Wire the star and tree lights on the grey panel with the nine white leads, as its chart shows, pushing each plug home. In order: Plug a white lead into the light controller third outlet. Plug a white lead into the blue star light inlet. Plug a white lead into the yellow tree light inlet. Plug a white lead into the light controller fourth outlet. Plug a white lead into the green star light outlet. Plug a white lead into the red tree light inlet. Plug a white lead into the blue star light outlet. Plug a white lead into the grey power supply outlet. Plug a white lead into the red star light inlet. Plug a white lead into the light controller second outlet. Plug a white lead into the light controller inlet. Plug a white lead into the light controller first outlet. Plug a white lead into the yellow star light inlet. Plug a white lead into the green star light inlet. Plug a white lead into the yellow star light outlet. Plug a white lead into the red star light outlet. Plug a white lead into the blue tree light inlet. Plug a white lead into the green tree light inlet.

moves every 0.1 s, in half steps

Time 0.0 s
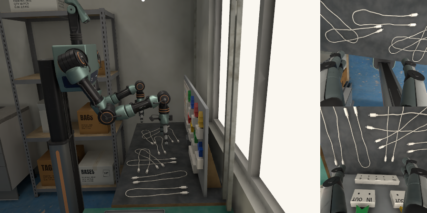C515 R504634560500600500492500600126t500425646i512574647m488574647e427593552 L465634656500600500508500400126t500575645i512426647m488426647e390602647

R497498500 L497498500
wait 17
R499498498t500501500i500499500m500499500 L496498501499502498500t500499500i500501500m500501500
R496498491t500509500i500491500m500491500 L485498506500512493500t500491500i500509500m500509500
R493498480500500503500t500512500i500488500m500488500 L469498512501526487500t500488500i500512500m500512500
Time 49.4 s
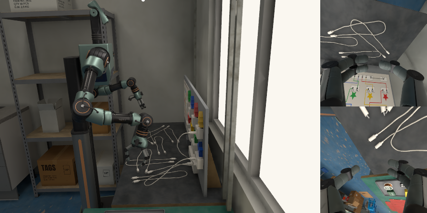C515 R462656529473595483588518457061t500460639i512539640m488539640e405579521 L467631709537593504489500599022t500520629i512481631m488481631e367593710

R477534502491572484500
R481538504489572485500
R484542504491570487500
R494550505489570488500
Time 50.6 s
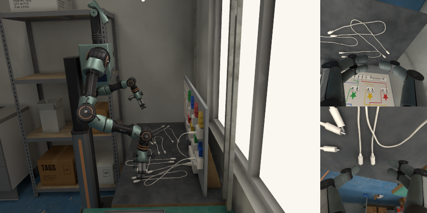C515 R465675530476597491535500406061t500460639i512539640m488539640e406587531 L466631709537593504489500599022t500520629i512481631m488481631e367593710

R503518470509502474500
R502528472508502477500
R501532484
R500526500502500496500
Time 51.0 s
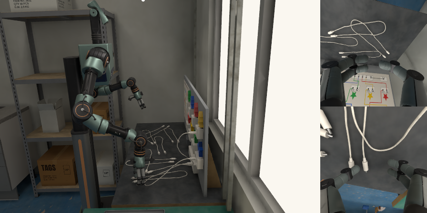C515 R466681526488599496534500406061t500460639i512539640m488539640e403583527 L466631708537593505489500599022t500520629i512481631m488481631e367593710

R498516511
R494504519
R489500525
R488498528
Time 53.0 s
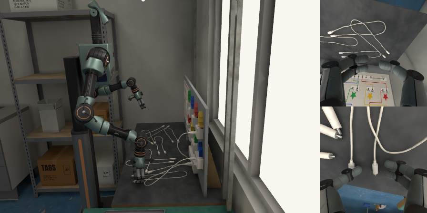C515 R464683532484599497534503406043t500468632i512529632m488529632e403587532 L466631709537593504489500599022t500520629i512481631m488481631e367593710

R503504498505500514500i500492498m500492498
R502504499504500512500t500503499
R500504497502500513500t500502500i500495500m500495500
R500504497503500510500t500503500i500495500m500495500
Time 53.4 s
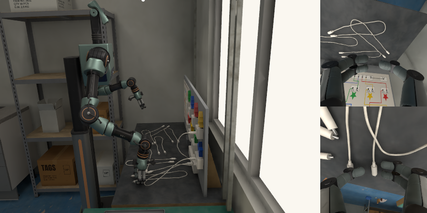C515 R464684531475597500534509406032t500473629i512522631m488522631e409589534 L467631709537593504489500599022t500520629i512481631m488481631e367593710

R502504499502498506500t500507500
R500504500t500505499i500499499m500499499
R497506500t500509496i500496497m500496497
R498506501t500499500i500499500m500499500
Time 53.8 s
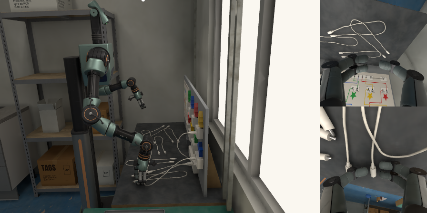C515 R464685531473596500534510407020t500481627i512518629m488518629e411590535 L467631709537593504489500599022t500520629i512481631m488481631e367593710

Rt500503499i500495499m500495499
Rt500506497i500492498m500492497
Rt500509496i500491498m500491497
Rt500513493i500489496m500488495
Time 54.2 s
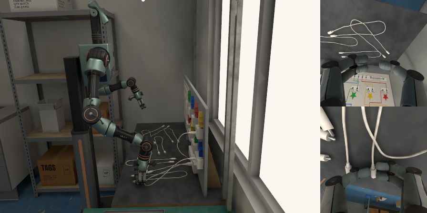C515 R464686531473596500534510407008t500486625i512510627m488512627e411591536 L467631709537593504489500599022t500520629i512481631m488481631e367593710

Rt500514493i500488495m500488495
Rt500514493i500489495m500486493
R500498500t500515493i500488495m500485493
R499494498t500516491i500487493m500483491
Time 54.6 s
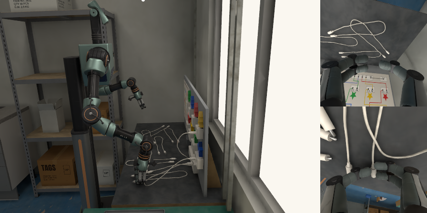C515 R465685531473596500534510407006t500487627i512509628m488511629e411591536 L466631709537593504489500599022t500520629i512481631m488481631e367593710

R499486498t500517490i500486493m500483491
R497472500t500518488i500485492m500482490
R498462501
R498458501t500510495i500490496m500491498
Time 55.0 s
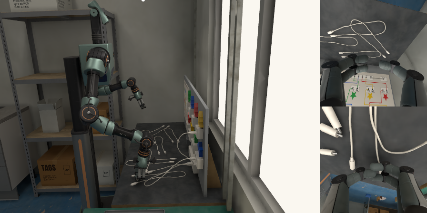C515 R464680531473596500534510407000t500497623i512501625m488500624e409589533 L467631709537593504489500599022t500520629i512481631m488481631e367593710

R498470501
Rt500510495i500490496m500491497
R500496500t500512493i500489494m500489495
hold
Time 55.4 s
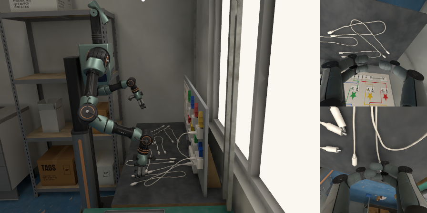C515 R464677531473596500534510407000t500497625i512500627m488499627e408587531 L467631709537593504489500599022t500520629i512481631m488481631e367593710

R498498501t500510493i500491494m500491495
Rt500500499i500502499m500502500
Rt500487504i500515502m500515503
Rt500482504i500516503m500520504
Ri500517503
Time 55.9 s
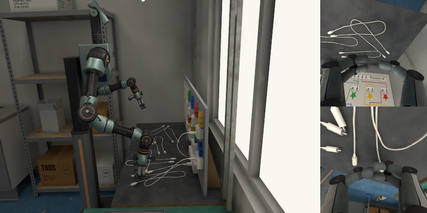C515 R464677531473596500534510407005t500488628i512510629m488510629e408587530 L467631709537593504489500599022t500520629i512481631m488481631e367593710

hold
Rm500504500
Rt500499500i500502500
hold
Ri500499500
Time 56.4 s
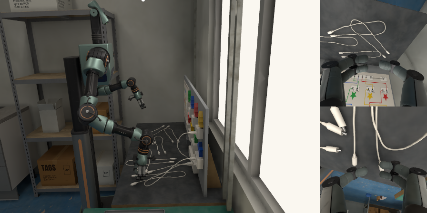C515 R464677531473596500534510407023t500479629i512519631m488519631e408587530 L467631709537593504489500599022t500520629i512481631m488481631e367593710

Rt500501500m500499500
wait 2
R495482494493488497500
R492468486489474495500
R485480476486468495500
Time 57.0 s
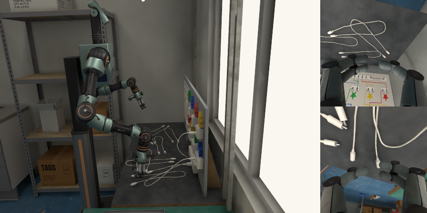C515 R464673529476597493545505411022t500480629i512519631m488519631e406585529 L467631709537593504489500599022t500520629i512481631m488481631e367593710

R482502468489472495500
R486508478493484497500
R496502491496494498500
hold
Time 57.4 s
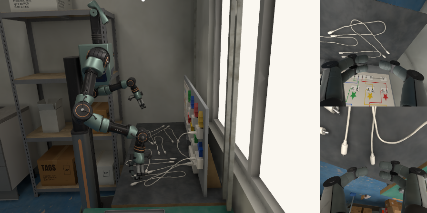C515 R462675525479597486554500416022t500480629i512519631m488519631e403584528 L466631709537593504489500599022t500520629i512481631m488481631e367593710

hold
R497520502
R497540502501502502500
R496548505
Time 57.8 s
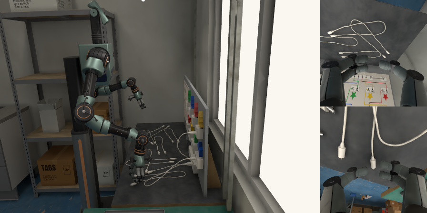C515 R461680525478597486553500415022t500480629i512519631m488519631e403586531 L466631709537593504489500599022t500520629i512481631m488481631e367593710

R501540504
R500530503
R498518501
R498508501
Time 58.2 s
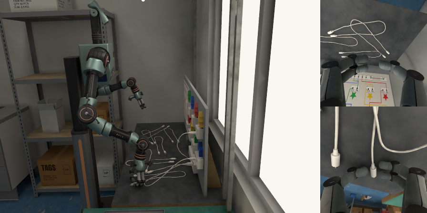C515 R461686525478597486553500415022t500480629i512519630m488519631e406590535 L467631709537593504489500599022t500520629i512481631m488481631e367593710

hold
hold
Rt500504500i500497501m500496500
Ri500496501m500495500
Rt500504500m500495500
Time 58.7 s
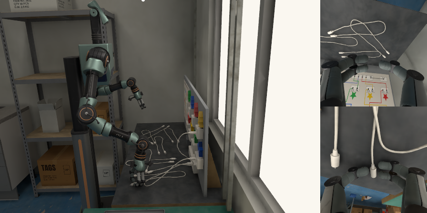C515 R462686525478597486553500415017t500482629i512516629m488516631e406590535 L466631709537593504489500599022t500520629i512481631m488481631e367593710

Rt500503500i500496501m500495500
Rt500503500i500496501m500495500
Rt500503500m500495500
Rt500504500i500497501m500495500
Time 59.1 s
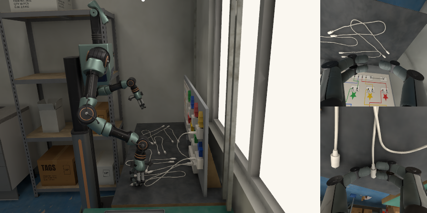C515 R462686525478597486553500415009t500486629i512512629m488511631e406590535 L466631709537593504489500599022t500520629i512481631m488481631e367593710

Rt500499500i500497501m500501500
Ri500497502m500501500
Rt500500499i500501501m500498499
Rt500509495i500496498m500492496
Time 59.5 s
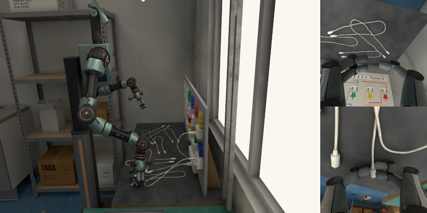C515 R462686525478597486553500415008t500485630i512510630m488511631e406590535 L466631709537593504489500599022t500520629i512481631m488481631e367593710

Rt500516490i500491494m500486492
Rt500520486i500486491m500483489
R498492501i500487492
R498484501m500482489
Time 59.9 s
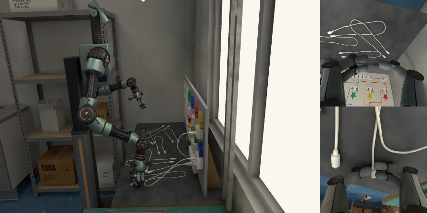C515 R461686526478597486553500415004t500488629i512508628m488510630e405590535 L467631709537593504489500599022t500520629i512481631m488481631e367593710

R499472498t500517488i500490494m500484491
R497464500t500515490i500491496m500486493
R500458500
R498462501
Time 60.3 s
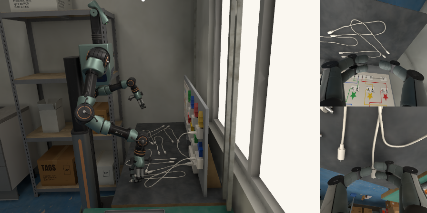C515 R461679525478597486553500415004t500488630i512508629m488510631e403587531 L467631709537593504489500599022t500520629i512481631m488481631e367593710

R500474500
hold
hold
R498498501
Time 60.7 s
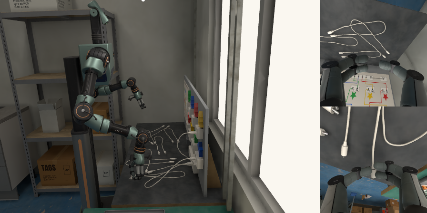C515 R461676525478597486553500415004t500488630i512508629m488510631e403585529 L467631709537593504489500599022t500520629i512481631m488481631e367593710

R494496502
R470492502499490498500
R438486503499478498500
R408482512496464498500
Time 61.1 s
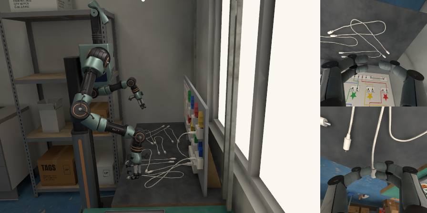C515 R456675526479597484559500419004t500488630i512508629m488510631e398582526 L467631709537593504489500599022t500520629i512481631m488481631e367593710

R395480526498452497500
R410484557496442495500
R439488583496434495500t500516489i500490494m500485491
R487494598498430494500t500518487i500488493m500483490
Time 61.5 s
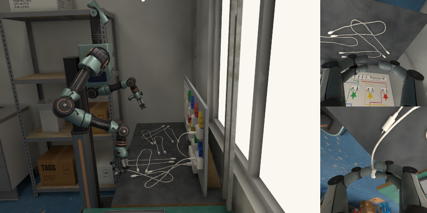C515 R439672536490597476585496448004t500488630i512508629m488510631e378576531 L466631708537593505489500599022t500520629i512481631m488481631e367593710

R531498591498430494500t500516489i500490494m500484491
R568502567498426494500t500518487i500488493m500483490
R589502535498426494500t500516489i500490494m500484491
R600502509500424493500t500518487i500488493m500483490
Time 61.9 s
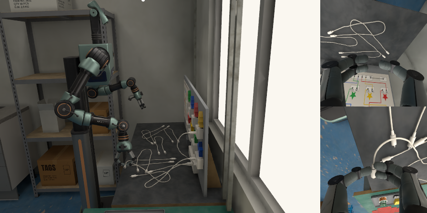C515 R450672550508596474600491497004t500488630i512508629m488510631e374585549 L466631709537593504489500599022t500520629i512481631m488481631e367593710

R600502495503426493500t500520485i500487492m500481488
R595500488503428493500t500518487i500488493m500483490
R598500489504426492500t500516489i500490494m500485491
R599500490505426494500
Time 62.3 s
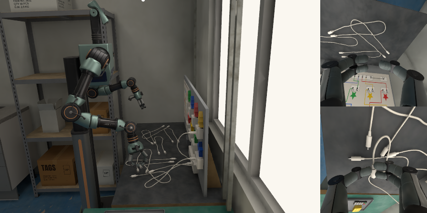C515 R471672548524596484588486546004t500488630i512508629m488510632e384587542 L466631709537593504489500599022t500520629i512481631m488481631e367593710

R605498488506424495500
R609498488506424495500t500517488i500489493m500483490
R612500488506426495500t500519486i500487492m500482489
R614500487505428496500t500521484i500486491m500480487
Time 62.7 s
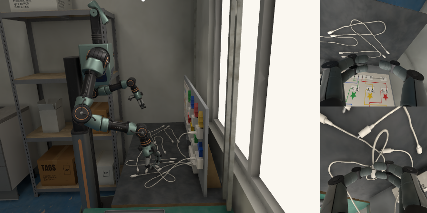C515 R493673546530595503552481583004t500488630i512508629m488510632e402589535 L466631709537593504489500599022t500520629i512481631m488481631e367593710

R612500488506432498500
R612502491506440498500
R609504493504448499500
R592506498502460499500
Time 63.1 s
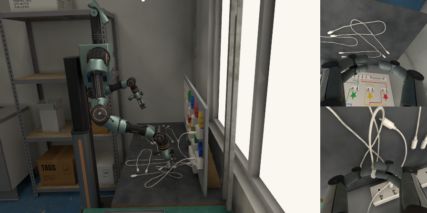C515 R516674544526595519513477596004t500488630i512508630m488510632e426592539 L467631709537593504489500599022t500520629i512481631m488481631e367593710

R570506499502472499500
R536504499502484499500
hold
R494498499t500520485i500487492m500481488
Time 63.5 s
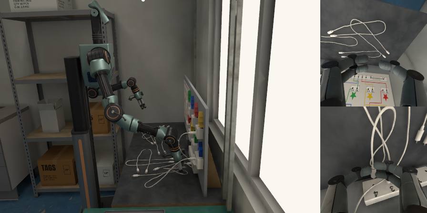C515 R526675544524594524499475597004t500488630i512508630m488510632e439590543 L467631709537593504489500599022t500520629i512481631m488481631e367593710

Rt500517489i500489494m500484491
Rt500516489i500490494
hold
R503504498498500501500
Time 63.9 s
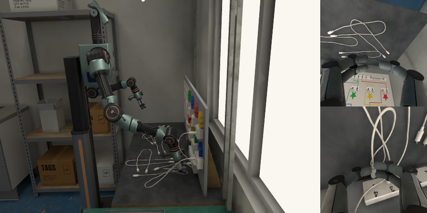C515 R526675544524594524500476597004t500488631i512508630m488510632e439591543 L467631709537593504489500599022t500520629i512481631m488481631e367593710

R510510493500498503500
R517510493500498503500
R521506495
R520502498
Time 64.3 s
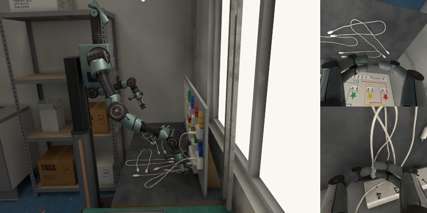C515 R529677542522595524499476597004t500488631i512508630m488510632e445589545 L467631709537593504489500599022t500520629i512481631m488481631e367593710

R519500499
R514494502
R509486506
R503484508
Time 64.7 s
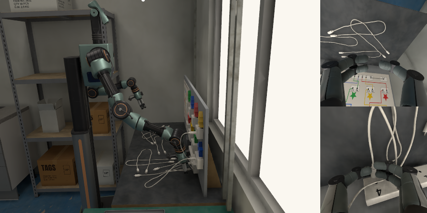C515 R532676543522595524499476597004t500488631i512508630m488510632e449588546 L467631709537593504489500599022t500520629i512481631m488481631e367593710

R502486506
hold
hold
hold
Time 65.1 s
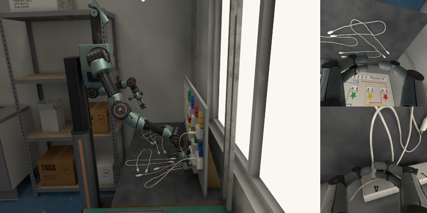C515 R533675543522595523499476597004t500488631i512508630m488510632e448588546 L467631709537593504489500599022t500520629i512481631m488481631e367593710

R487498502
R477496502
R472490503
R478480504
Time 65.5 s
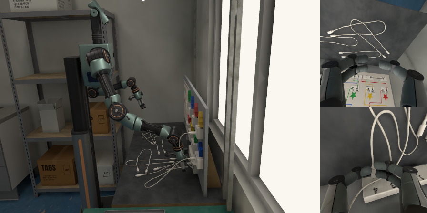C515 R529674544522595523499476597004t500488631i512508630m488510632e444589544 L467631709537593504489500599022t500520629i512481631m488481631e367593710

R491474509
R505472511
R518480512
R523490508
